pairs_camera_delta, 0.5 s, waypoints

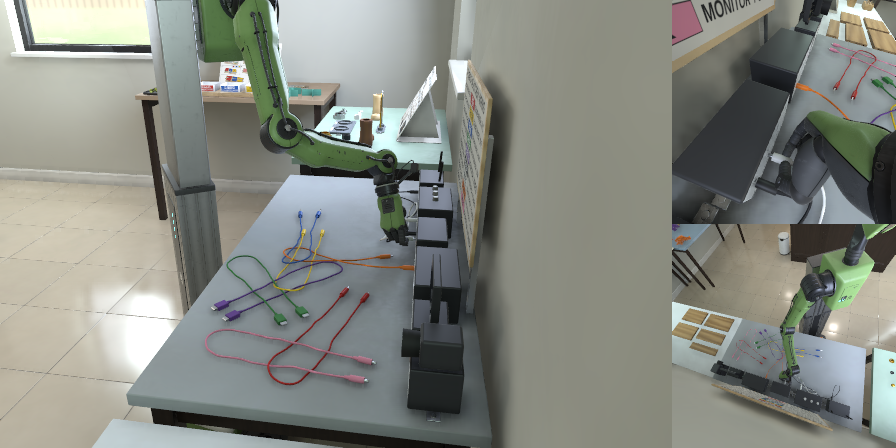R 193 46 1441, 38 72 57, -17 66 -73, 0, tips 16 36 106, 19 57 108, 6 45 63, -10 43 56. Base. Camera 663, 0 -91 -41

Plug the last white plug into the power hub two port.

position x=+8 y=+0 z=+1 rotation rx=-0.4 ry=-0.5 rz=+1.5 thumb thumb_x=+4 thumb_y=+17 thumb_z=-9 index index_x=+4 index_y=-19 index_z=-14 middle middle_x=+0 middle_y=+0 middle_z=+0 ring ring_x=+0 ring_y=+0 ring_z=+0
